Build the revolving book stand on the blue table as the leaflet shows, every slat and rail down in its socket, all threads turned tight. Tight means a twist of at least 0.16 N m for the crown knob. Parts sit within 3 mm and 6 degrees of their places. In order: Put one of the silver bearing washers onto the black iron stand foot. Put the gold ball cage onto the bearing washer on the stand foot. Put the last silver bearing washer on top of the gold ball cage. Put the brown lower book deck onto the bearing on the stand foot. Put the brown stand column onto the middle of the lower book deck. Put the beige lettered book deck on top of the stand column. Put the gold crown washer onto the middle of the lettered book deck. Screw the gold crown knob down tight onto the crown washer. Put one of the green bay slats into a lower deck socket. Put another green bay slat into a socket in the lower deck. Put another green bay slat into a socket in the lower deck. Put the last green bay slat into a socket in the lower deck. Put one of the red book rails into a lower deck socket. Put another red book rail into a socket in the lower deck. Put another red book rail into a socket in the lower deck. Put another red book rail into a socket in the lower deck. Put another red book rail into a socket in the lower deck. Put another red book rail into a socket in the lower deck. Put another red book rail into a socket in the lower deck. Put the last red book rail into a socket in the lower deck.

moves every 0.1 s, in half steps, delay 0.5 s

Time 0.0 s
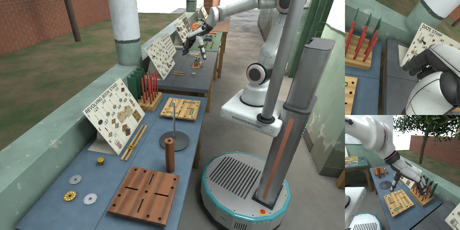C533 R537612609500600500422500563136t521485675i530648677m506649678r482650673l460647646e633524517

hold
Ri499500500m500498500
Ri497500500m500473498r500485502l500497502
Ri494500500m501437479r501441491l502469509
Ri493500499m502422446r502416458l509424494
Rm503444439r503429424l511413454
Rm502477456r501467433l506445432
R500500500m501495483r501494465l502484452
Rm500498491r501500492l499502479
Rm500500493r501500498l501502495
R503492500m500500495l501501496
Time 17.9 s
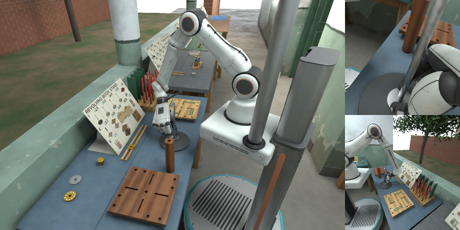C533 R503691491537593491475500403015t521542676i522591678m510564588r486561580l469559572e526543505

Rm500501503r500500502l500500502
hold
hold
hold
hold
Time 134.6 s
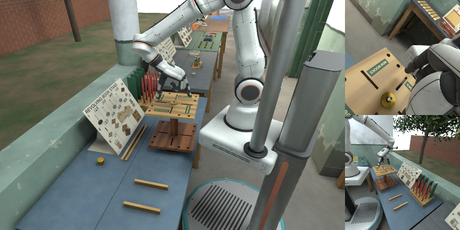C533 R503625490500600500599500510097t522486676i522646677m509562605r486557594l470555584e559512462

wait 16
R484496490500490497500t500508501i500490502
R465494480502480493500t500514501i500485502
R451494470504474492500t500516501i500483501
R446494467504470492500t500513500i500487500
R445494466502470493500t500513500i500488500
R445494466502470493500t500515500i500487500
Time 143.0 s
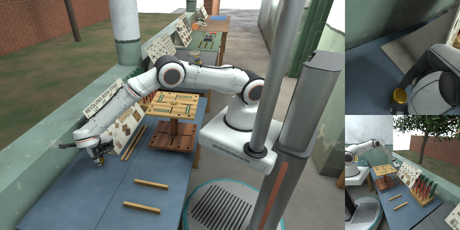C533 R408695449500600500490500600016t522540677i521592679m509562605r486557593l470555584e500572436

Rm500500496r500501496l500501497
hold
Rm500500496r499501496l500501497
hold
Rm500501497r499502498
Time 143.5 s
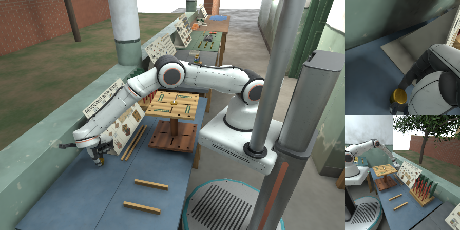C533 R408695449500600500490500600015t521540677i522590678m509561597r486557586l471557578e500572437

R503492500m500502498r500502499l500501499
R503484500
R504470502r500502499
R508456501500502500500
R516444500500504500500
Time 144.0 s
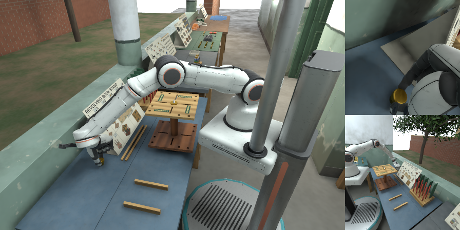C533 R408695449500600500490500600015t521540677i522590678m509562591r486558581l469559573e500572437

R529434497500508500500
R544422497503512500500
R559408495503516500500
R571400495503520500500
R580396495504524499500
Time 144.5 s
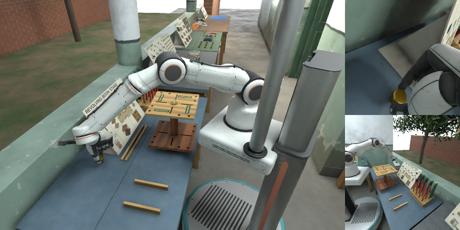C533 R409690449499600500491500600016t521540677i522590678m510563589r486561580l469560572e501568437

R587396500506524498500
R589400506505524496500
R594408515503526497500
R599412524503526497500
R604418533503528497500
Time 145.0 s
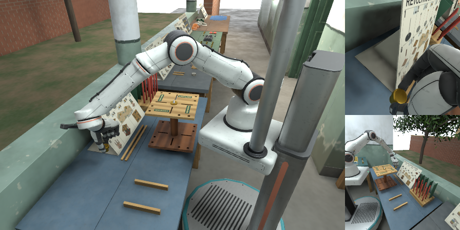C533 R421668448498600501503499600016t521540677i522590678m510563589r486561580l469560572e511548437

R606426542502528496500
R605434550503526495500
R606438554503526495500
R607444559502528496500
R608448560500528497500
